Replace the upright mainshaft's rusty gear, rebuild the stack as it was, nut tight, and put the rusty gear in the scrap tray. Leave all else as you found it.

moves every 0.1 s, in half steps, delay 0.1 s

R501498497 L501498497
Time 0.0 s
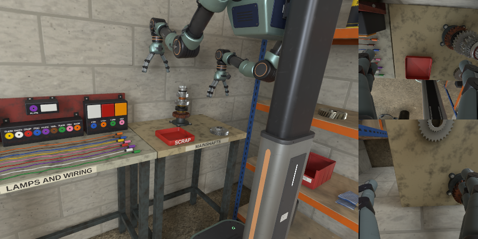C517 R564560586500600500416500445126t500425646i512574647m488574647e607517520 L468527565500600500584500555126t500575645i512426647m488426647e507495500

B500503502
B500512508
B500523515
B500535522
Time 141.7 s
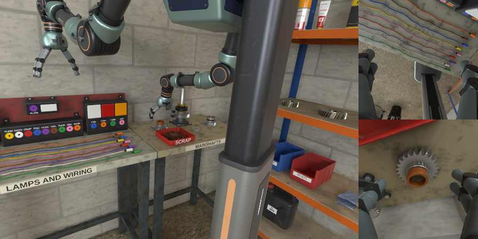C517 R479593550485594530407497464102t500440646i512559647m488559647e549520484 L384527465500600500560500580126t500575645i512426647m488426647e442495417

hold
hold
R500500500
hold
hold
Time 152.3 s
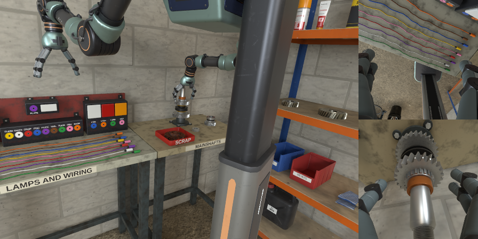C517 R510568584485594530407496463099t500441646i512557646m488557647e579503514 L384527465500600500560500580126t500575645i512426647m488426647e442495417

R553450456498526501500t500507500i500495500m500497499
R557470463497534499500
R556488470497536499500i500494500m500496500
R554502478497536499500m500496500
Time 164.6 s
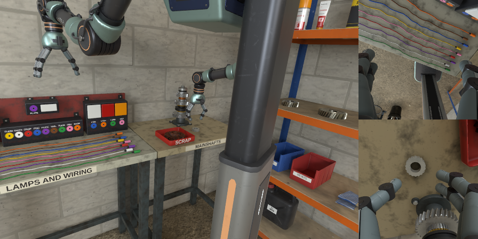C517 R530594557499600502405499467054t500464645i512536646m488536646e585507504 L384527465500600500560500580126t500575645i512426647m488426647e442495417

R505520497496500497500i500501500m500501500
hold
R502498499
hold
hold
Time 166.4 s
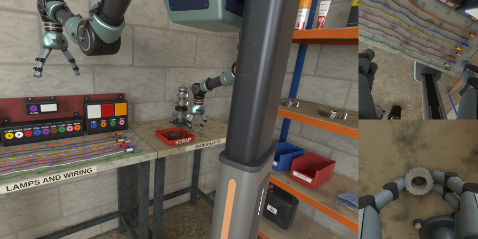C517 R531608558500600500405500468038t500472645i512528646m488528646e575511503 L384527465500600500560500580126t500575645i512426647m488426647e442495417

hold
Rt500524491i500481494m500480494
R501488497
R501470497
R500448500502494499500
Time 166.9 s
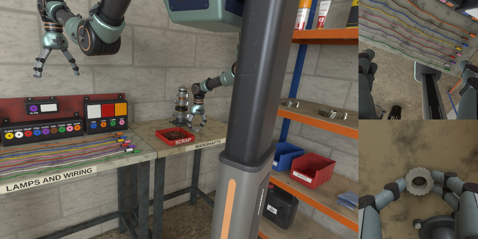C517 R531607558500600500405500468036t500474644i512527646m488527646e575511502 L384527465500600500560500580126t500575645i512426647m488426647e442495417

R497426504504486498500
R494420506504476495500
R490424507506468494500
R490432510506464494500
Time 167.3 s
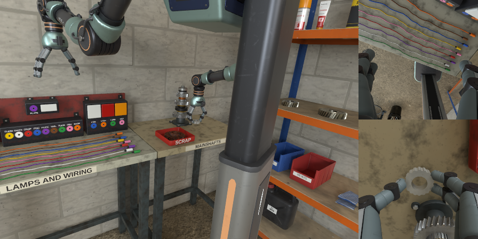C517 R530594559502600502409502458036t500474644i512527646m488527646e582508504 L384527465500600500560500580126t500575645i512426647m488426647e442495417

R490438510506464494500
R490440510507464496500
R491440509507462496500
R491442509507462496500
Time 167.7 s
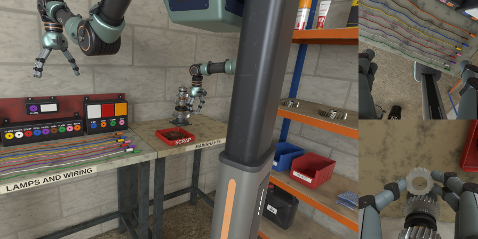C517 R528580562504600508424508435036t500474644i512527646m488527646e586504507 L384527465500600500560500580126t500575645i512426647m488426647e442495417

R490442510507464496500
R490442510508464498500
R490440512508464498500
R492444511506464499500
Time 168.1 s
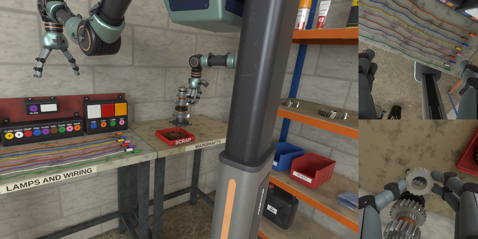C517 R526568565503599515446514417036t500474644i512527646m488527646e590500512 L384527465500600500560500580126t500575645i512426647m488426647e442495417

R490444512506464499500
R489444513506464499500
R489444513504462500500
R489446513504462500500
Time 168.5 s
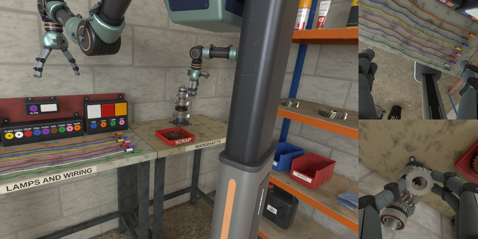C517 R524558567500598519467518408036t500474644i512527646m488527646e593492518 L384527465500600500560500580126t500575645i512426647m488426647e442495417

R489450513505462502500
R488452516504462500500
R487456518502462499500
R484464520499462498500
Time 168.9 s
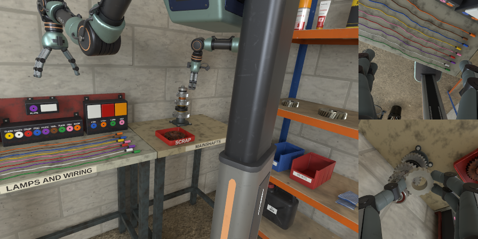C517 R520546571493597522498522402036t500474644i512527646m488527646e596482524 L384527465500600500560500580126t500575645i512426647m488426647e442495417

R481474524498464496500
R478486527496464493500
R475494534492464489500
R472504537489468488500
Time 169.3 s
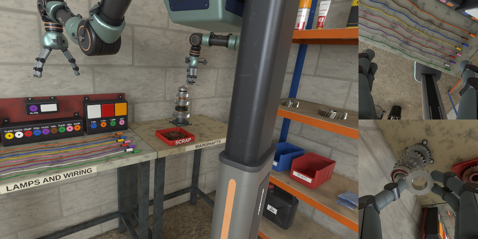C517 R516540577491598518526520405036t500474644i512527646m488527646e591484527 L384527465500600500560500580126t500575645i512426647m488426647e442495417

R467510540484470488500
R470510537483476489500
R474508528485482490500
R485506515492490493500
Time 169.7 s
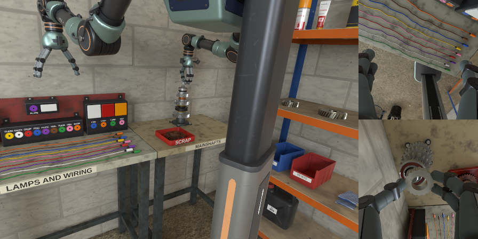C517 R510543586497600504547505412036t500474644i512527646m488527646e568495528 L384527465500600500560500580126t500575645i512426647m488426647e442495417

R496500502496496497500
hold
hold
hold
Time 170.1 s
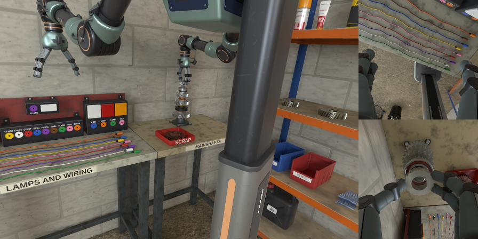C517 R508544588500600499552500414036t500474644i512527646m488527646e561495529 L384527465500600500560500580126t500575645i512426647m488426647e442495417

R499506498
R499516498
R501516497
R503512496502508499500
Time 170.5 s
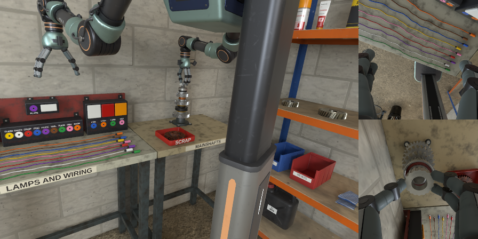C517 R508546589500600500551500414036t500474644i512527646m488527646e560495528 L384527465500600500560500580126t500575645i512426647m488426647e442495417

R503506496502546499500
R503500496500588500500
R503498496500608500500
R503498496500612500500
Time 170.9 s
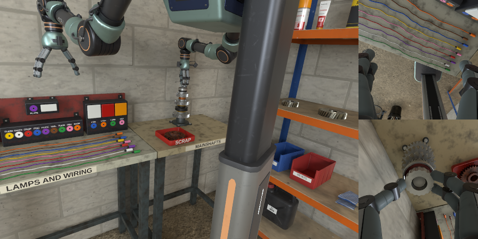C517 R508548588500600500520500402036t500474644i512527646m488527646e560496528 L384527465500600500560500580126t500575645i512426647m488426647e442495417

R503498496500612500500
R503498496500614500500
R501498497502612499500
R500498496502610499500
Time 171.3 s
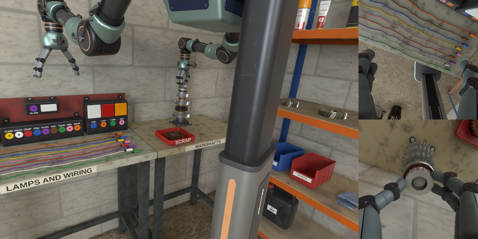C517 R508548588500600499440499420036t500474644i512527646m488527646e560496528 L384527465500600500560500580126t500575645i512426647m488426647e442495417

R500498496502612499500
R501498497500612500500
R501498497500612500500
R501498497502610499500
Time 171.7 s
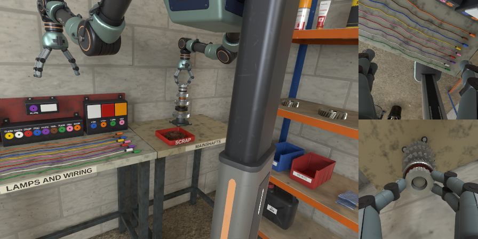C517 R508548588500600500400500491036t500474644i512527646m488527646e560496528 L384527465500600500560500580126t500575645i512426647m488426647e442495417

R501498497502614499500
R501498497500612500500
R501498497500614500500
R499498498500612500500
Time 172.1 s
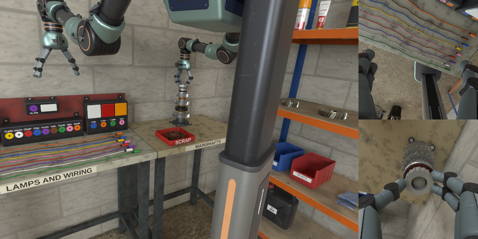C517 R508548588500600500426500567036t500474644i512527646m488527646e560496528 L384527465500600500560500580126t500575645i512426647m488426647e442495417

R499498498500610500500
R501498497500614500500
R502498499500612500500
R502496499500610500500
